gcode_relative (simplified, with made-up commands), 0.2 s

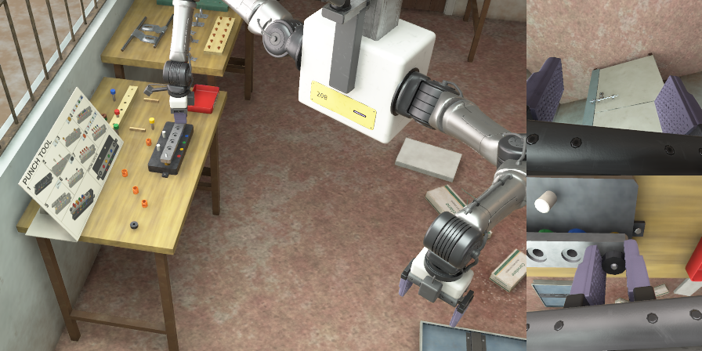R 179 -543 71, 0 0 -100, -76 -65 0, 22. L 577 511 437, 0 0 -100, 0 100 0, 94. Base. Camera 1327 685 1428, -57 -44 -70, -62 78 2

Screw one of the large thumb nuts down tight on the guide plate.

T1 G91 G1 X-0.1 Y-0.3 Z-0.2 A0.0 B0.0 C-23.4 S0.0
